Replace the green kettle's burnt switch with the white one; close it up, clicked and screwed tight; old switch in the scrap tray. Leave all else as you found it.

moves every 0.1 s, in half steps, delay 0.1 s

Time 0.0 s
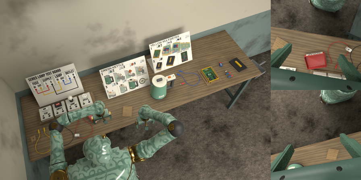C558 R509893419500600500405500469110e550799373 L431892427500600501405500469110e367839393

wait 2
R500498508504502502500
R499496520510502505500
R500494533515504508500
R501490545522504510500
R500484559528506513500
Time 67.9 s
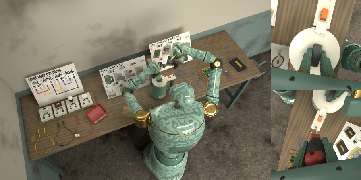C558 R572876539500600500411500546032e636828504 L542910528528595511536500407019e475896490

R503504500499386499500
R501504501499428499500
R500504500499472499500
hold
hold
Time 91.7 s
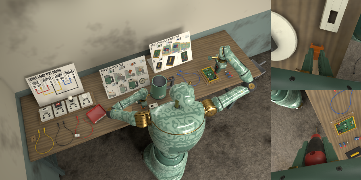C558 R647862516500600500486500599032e689842468 L505956489500600500531500405013e444913452

hold
L500500500
hold
hold
hold
L500486500
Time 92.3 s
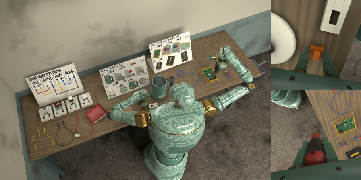C558 R647862516500600500486500599032e689842468 L505958489500600501531500405030e445915450

L500466500
L499436499
L500408500499500501500
L510392508
L519388515499498501506
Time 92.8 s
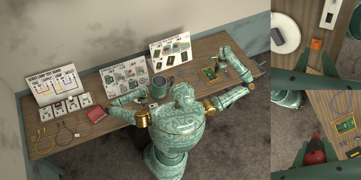C558 R647862516500600500486500599032e689842468 L505942490500600501531501405030e442905457

L533390527
L546396539
L557400545
L563408548499498499500
L570426556
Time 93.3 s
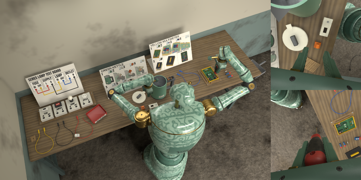C558 R647862516500600500486500599032e689842468 L517914499500600500532500405036e449881477

L579444563500498500500e579440558
L589464571e591462555
L594482574
L597494577
L595500578504498499500
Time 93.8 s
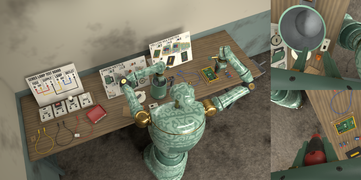C558 R647862516500600500486500599032e689842468 L538902515500600499533499406036e473868492

L593502575
L586502568
L565502551
L541504533
L516504515
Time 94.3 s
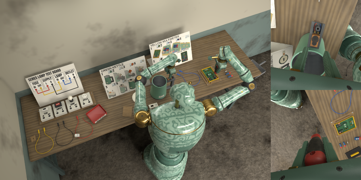C558 R647862516500600500486500599032e689842468 L562902535499600499534499406036e502868499

L503502506
hold
hold
hold
hold
L499516499
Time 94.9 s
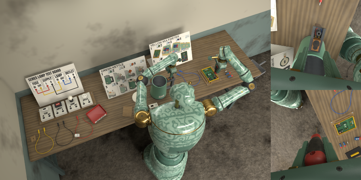C558 R647862516500600500486500599032e689842468 L563903536500600500534500406036e505868499

L500534500500498500500
L500546500
L500550497
L500542497
L500530497
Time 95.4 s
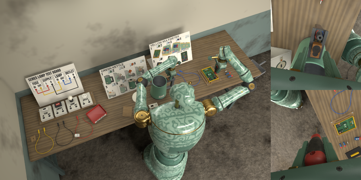C558 R647862516500600500486500599032e689842468 L563913536500600500535500406036e504876499

L500514500
hold
hold
L500498497500500500464
hold
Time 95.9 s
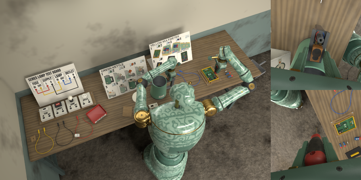C558 R647862516500600500486500599032e689842468 L563916537500600500535500406033e504879499

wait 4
L499496499
L499492499
L500486500
L499484499
hold
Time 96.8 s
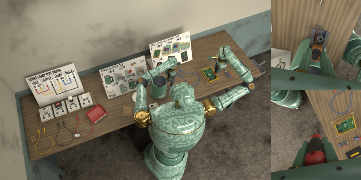C558 R647862516500600500486500599032e689842468 L563914536500600500535500406021e504878499

L500496500
hold
hold
L500484497
L499468496500498500500
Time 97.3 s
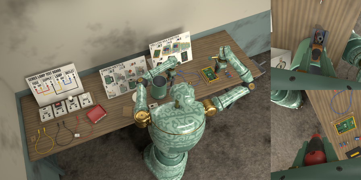C558 R647862516500600500486500599032e689842468 L563913536500600500535500406021e504877499

L495450483500494500500
L490436463500486500500
L478446431500478500500
L465466405499474501500
L441484399497472500500
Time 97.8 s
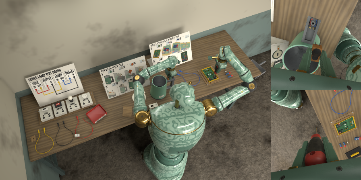C558 R647862516500600500486500599032e689842468 L560900526500600501546501411021e498866498

L419496411497470500500
L397504431496470501500
L384508449496470501500
L379516462497470500500
L378524467499470501500e390522435
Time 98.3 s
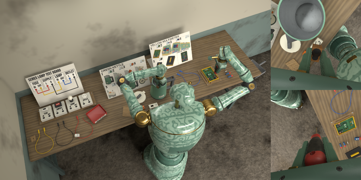C558 R647862516500600500486500599032e689842468 L535900507501600501569500427021e469860490

L377530469497472503500
L378534470499472501500
L381538470499470501500
L381540470499470501500
L381540470499470501500
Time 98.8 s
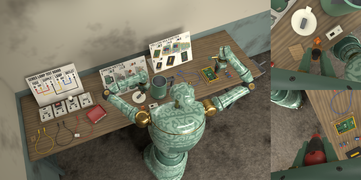C558 R647862516500600500486500599032e689842468 L502910498501600500586500449021e441867468

L381540470499470501500
L380540472501472501500
L380542472501472501500
L380542472499470501500
L380540472499470501500
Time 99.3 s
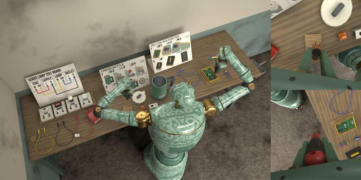C558 R647862516500600500486500599032e689842468 L473920491501600500596499471021e427874436

L380540472501470501500
L381540470501470501500
L380538472501470501500
L380538472500472503500
L382540472500472503500
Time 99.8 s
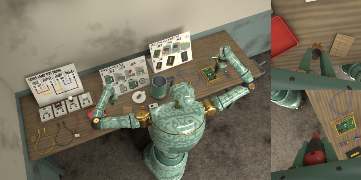C558 R647862516500600500486500599032e689842468 L437932483501600500600499502021e425872413

L381540473501470501500
L384538473501472501500
L394536475500474503500
L420526481500480503500
L450516489501488501500
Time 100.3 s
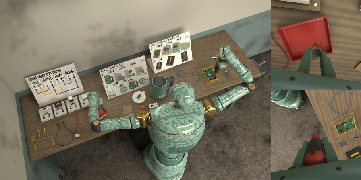C558 R647862516500600500486500599032e689842468 L407942475500600500596500527021e426871407

L476508495
L494502500500498500500
hold
hold
hold
hold
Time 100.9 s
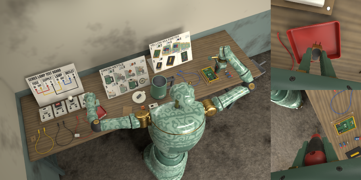C558 R647862516500600500486500599032e689842468 L402944474500600500595500531021e426871408

hold
L501500501
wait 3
L501512499
L501526499
L500544500
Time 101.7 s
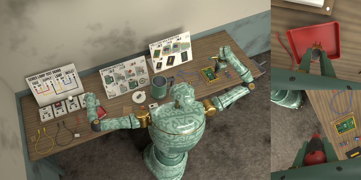C558 R647862516500600500486500599032e689842468 L403945474500600500595500531021e426871409

L500558500
L500554500
L499542499
L499524499
L500510497500500500515
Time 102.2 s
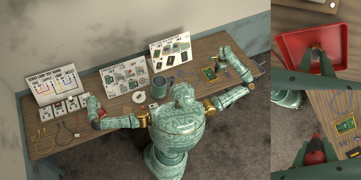C558 R647862516500600500486500599032e689842468 L402958475500600500595500531021e426874412

L501502499
hold
hold
hold
hold
L500486500
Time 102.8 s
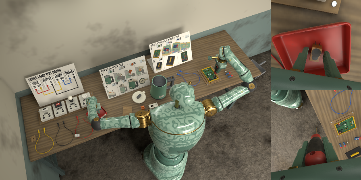C558 R647862516500600500486500599032e689842468 L402959475500600500595500531036e426875413

L499470499
L492454488501492501500
L480446472500480500500
L457458444500460500500e505486458
L439476421500440500500e509486451
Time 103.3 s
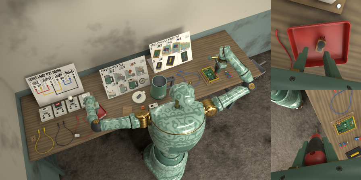C558 R647862516500600500486500599032e689842468 L399949470500600500591500541036e426872408

L428488406500430500500e509488457
L423490397499426501500
L421494396499424501500
L421494399500426500500
L424492401500428500500
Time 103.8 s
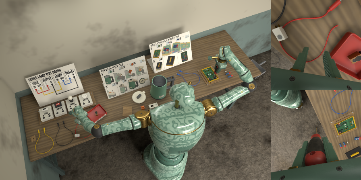C558 R647862516500600500486500599032e689842468 L381947446500600500551500586036e429868397

L431492409499434501500
L448494431499450501500
L468498456499468501500
L484498479499486501500
hold
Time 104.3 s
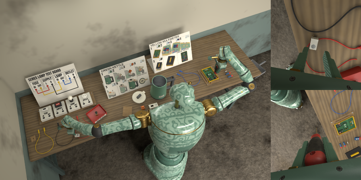C558 R647862516500600500486500599032e689842468 L365945425500600500499500600036e429868398

L500500500
hold
L500500500500500500500
hold
L501510499
L503526497
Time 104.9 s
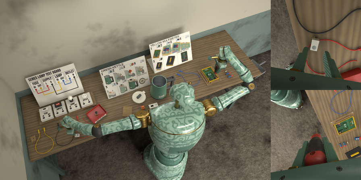C558 R647862516500600500486500599032e689842468 L365945425500600500498500600036e429868398

L504542496500498500500
L504556496
L502552496
L500540500
L500522500
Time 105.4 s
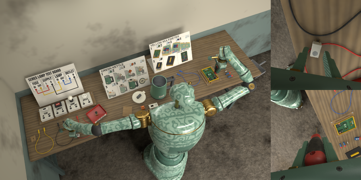C558 R647862516500600500486500599032e689842468 L366956424500600500497500600036e427871402

L500508500
hold
hold
L501500499500500500464
hold
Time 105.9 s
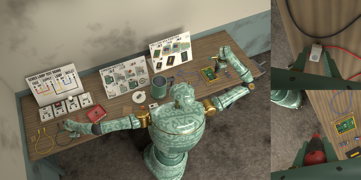C558 R647862516500600500486500599032e689842468 L366960424500600500497500600036e427873403

hold
hold
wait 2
L500484500
L501470504500502500500
L513458520500508500500
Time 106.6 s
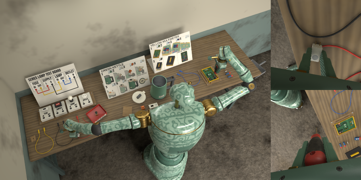C558 R647862516500600500486500599032e689842468 L366958424500600500498500600021e427872403

L526450544500514500500
L540454571500524500500
L553466595500534497500
L559472606500540497500
L561474609501540499500
